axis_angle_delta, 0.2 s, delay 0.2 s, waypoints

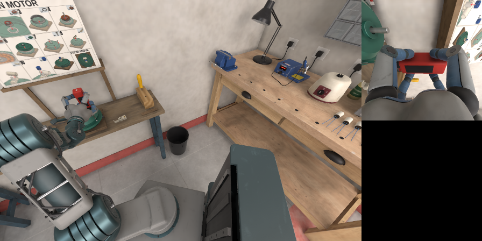R 584 -372 227, 50 -86 -4, -60 -38 71, 57, tips 0 -38 156, 39 0 157, 0 38 157, -40 0 157. Base. Head -78 48. Camera -43 86 701, 14 -66 -74, -98 -21 0

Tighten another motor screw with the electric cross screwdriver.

position: 0.1 0.0 -0.6; rotation: 0.03 0.03 -1.00 3.5; gripper: 4.3; thumb: 0.0 2.9 -1.3; index: -4.6 0.0 -2.6; middle: -0.1 -4.6 -2.8; ring: 4.5 0.0 -2.3
base: 0.0 0.0 0.0
head: 0.1 0.0
